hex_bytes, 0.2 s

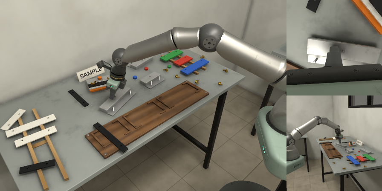R -146 724 937, -25 97 8, 30 0 96, 0. Camera 768, 0 61 79, 100 0 0

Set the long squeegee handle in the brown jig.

8348227478877E4615A9F
